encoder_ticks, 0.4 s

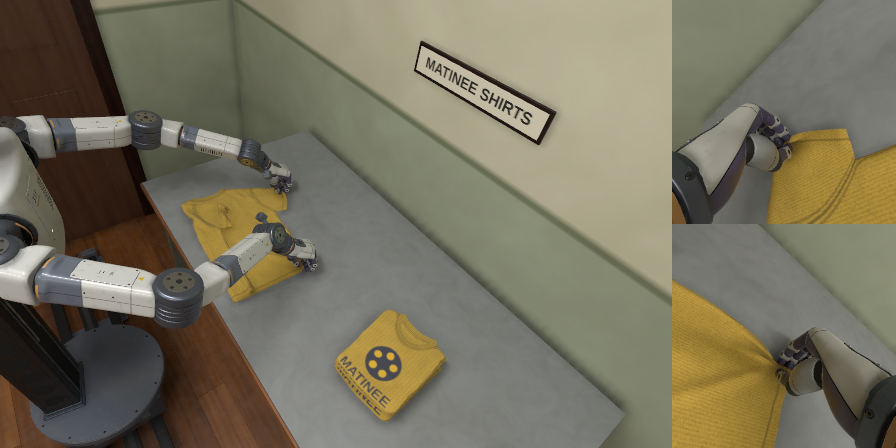R joints 79 32 -97 68 59 -46 47, 723 -191 15, 0 0 -100, 100 8 0, 3, tips 16 41 122, 20 58 124, 4 60 124, -12 57 122, -28 58 109. L joints 78 13 -93 39 61 -47 44, 791 156 15, 0 0 -100, -100 -9 0, 1, tips 16 -42 121, 21 -58 124, 4 -59 124, -13 -57 122, -28 -59 109. Torso joints 655. Base. Camera 391 -936 1026, 36 60 -71, 89 -44 8
2949,2407,940,2823,2715,1527,2588,3,16,41,122,20,58,124,4,60,124,-12,57,122,-28,58,109,2931,2200,992,2494,2746,1512,2548,1,16,-42,121,21,-58,124,4,-59,124,-13,-57,122,-28,-59,109,655,0,0,2048

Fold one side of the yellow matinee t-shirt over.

2949,2415,940,2836,2710,1524,2594,1,17,47,120,21,53,123,4,56,123,-12,55,122,-28,57,109,2933,2211,988,2519,2739,1507,2565,0,16,-47,120,21,-52,123,4,-56,124,-13,-54,122,-27,-57,109,655,0,0,2048
